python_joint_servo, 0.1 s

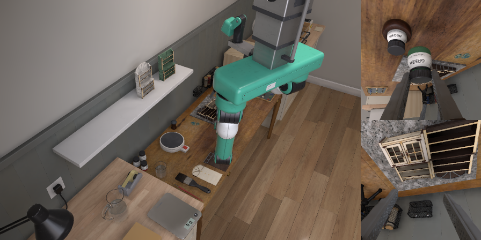R joints 6 51 29 0 -52 -6, 599 -266 164, 48 -5 -87, 1 100 -5, 80. L joints -40 -2 98 -1 -51 1, 334 -82 131, 55 -46 -70, 64 77 0, 36. Torso joints 444. Base. Camera -696 928 1395, 63 -43 -65, -56 -83 0
right.servo_j([0.109, 0.898, 0.511, -0.001, -0.900, -0.110])
right.gripper.move(0.080)
left.servo_j([-0.706, -0.027, 1.716, -0.015, -0.887, 0.014])
left.gripper.move(0.036)
torso.move(0.444)
base.move(0.000, 0.000, 0.000)

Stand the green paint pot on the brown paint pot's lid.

right.servo_j([0.109, 0.899, 0.509, -0.002, -0.899, -0.109])
left.servo_j([-0.798, 0.006, 1.671, 0.001, -0.874, 0.001])
left.gripper.move(0.026)
